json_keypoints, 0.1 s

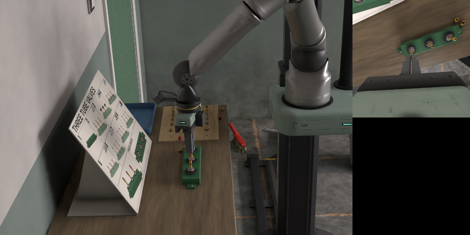R 341 -375 103, 0 0 -100, -97 24 0, 4. Base. Camera 1824 -294 893, -90 -7 -42, -5 100 -6
{"arm": {"points": [340.8, -375.1, 223.4, 352.5, -378.3, 103.5, 329.6, -372.6, 103.4]}, "base": [0.0, 0.0, 0.000]}

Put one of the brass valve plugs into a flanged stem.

{"arm": {"points": [341.1, -374.5, 221.5, 350.8, -377.8, 101.5, 331.4, -372.9, 101.5]}, "base": [0.1, 0.0, 0.000]}
